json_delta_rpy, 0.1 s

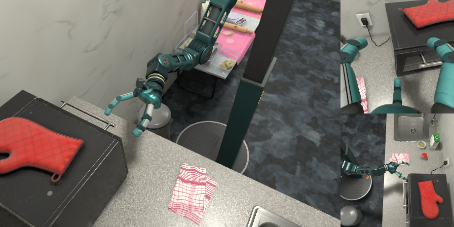R 151 664 1194, 16 89 -43, 81 -37 -46, 128, tips 0 -72 153, 63 36 153, -63 36 153. Camera -203 1060 1872, 29 -57 -77, -88 -48 2

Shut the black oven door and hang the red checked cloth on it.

{"arm": {"position": {"x": -14.9, "y": -5.4, "z": -15.1}, "rotation": {"roll": -3.8, "pitch": 0.9, "yaw": -0.4}, "grip": 0.77, "thumb": {"thumb_x": 0.0, "thumb_y": 1.4, "thumb_z": 0.0}, "index": {"index_x": -3.3, "index_y": -1.9, "index_z": -0.1}, "middle": {"middle_x": 3.1, "middle_y": -1.8, "middle_z": -0.1}}}
